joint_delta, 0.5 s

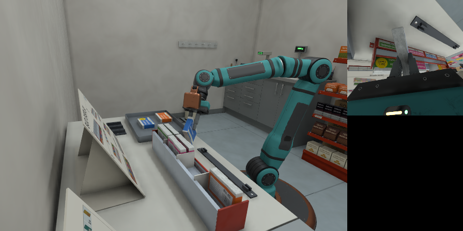R joints 37 -21 121 33 63 -70, 486 -183 109, 54 21 -82, -37 93 0, 17. Base. Camera 1144 365 455, -67 -67 -33, -72 70 3

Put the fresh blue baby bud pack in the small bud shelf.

R323582334316647610499 B500500500
